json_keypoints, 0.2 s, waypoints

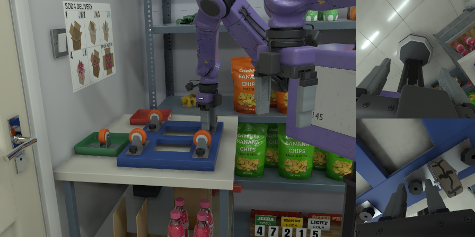R 152 -512 61, 0 0 -100, -88 -47 0, 36. L 356 47 265, 0 0 -100, 0 -100 0, 94. Base. Camera 822 514 447, -45 -85 -28, -88 48 -3
{"right": {"points": [152.0, -512.2, 180.5, 176.7, -498.6, 60.6, 127.3, -525.1, 60.5]}, "left": {"points": [355.6, 46.7, 384.9, 355.7, -10.5, 265.0, 355.6, 103.5, 264.8]}, "base": [0.0, 0.0, 0.000]}

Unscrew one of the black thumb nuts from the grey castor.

{"right": {"points": [152.4, -512.4, 175.9, 177.1, -499.2, 56.0, 127.9, -525.8, 55.9]}, "left": {"points": [355.6, 47.0, 384.8, 355.7, -10.2, 264.9, 355.6, 103.8, 264.8]}}
